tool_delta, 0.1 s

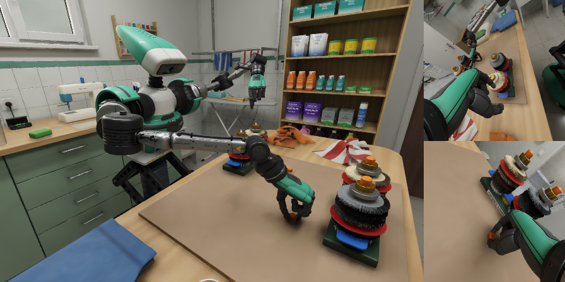R 204 385 450, 0 100 0, 99 0 -15, 6, tips 15 31 124, 16 61 125, 7 44 70, -9 40 62, -21 40 55. L 182 185 960, 0 100 0, 23 0 97, 28, tips 15 -17 124, 15 -76 125, 6 -44 74, -10 -41 66, -22 -39 60. Base. Camera 413, -1 35 94, 100 3 0

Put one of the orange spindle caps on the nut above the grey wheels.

R502499482500500500494t501511497i502490497m500500498r500500498l500500499 L500500500500500500501t500500500i500500500m500500500r500500500l500500500 B500500500
